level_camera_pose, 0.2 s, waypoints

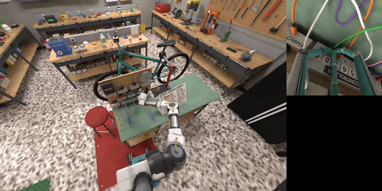R -70 1120 759, -21 86 46, -90 1 -43, 4, tips 0 -18 197, 6 1 200, -1 1 199. Base. Camera 1165, -1 80 59, 100 1 0
R482780440479586546410501457004t500500500i500500500m500500500 B500500500

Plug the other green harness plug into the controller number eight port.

R481780440479587545410500457045t500527490i461480477m534479478
